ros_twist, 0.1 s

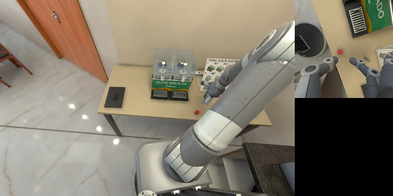R 441 -337 194, 12 11 -99, 83 -56 4, 33, tips 0 -30 175, 30 122 159, 0 27 178, -30 122 160. Base. Camera 11 146 921, 56 -8 -82, -15 -99 0

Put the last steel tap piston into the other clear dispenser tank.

twist: {linear: {x: 0.122, y: -0.190, z: -0.091}, angular: {x: 0.23, y: -0.24, z: -1.04}}
gripper: {position: 0.034}
thumb: {thumb_x: 0.000, thumb_y: 0.000, thumb_z: 0.000}
index: {index_x: 0.000, index_y: 0.000, index_z: 0.000}
middle: {middle_x: 0.000, middle_y: 0.000, middle_z: 0.000}
ring: {ring_x: 0.000, ring_y: 0.000, ring_z: 0.000}
cmd_vel: {linear: {x: 0.000, y: 0.000}, angular: {z: 0.00}}
